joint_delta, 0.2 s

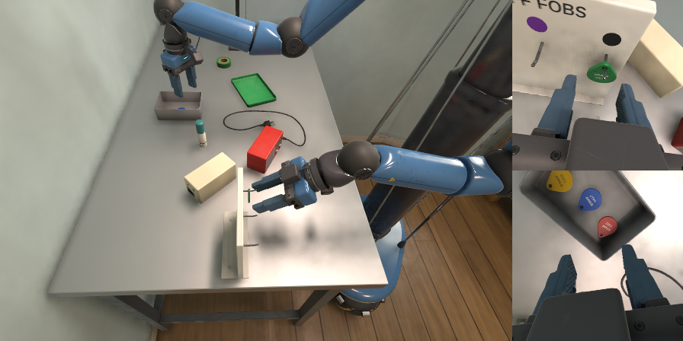R joints 34 34 72 0 -106 30, 535 -524 118, 0 0 -100, -90 -43 0, 52. L joints -31 1 101 -2 -47 2, 549 -65 113, 71 -41 -57, -49 -87 0, 46. Torso joints 757. Base. Camera 738 192 615, -35 -51 -79, -85 53 4

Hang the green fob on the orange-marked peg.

L499514482500504501500 B500500500
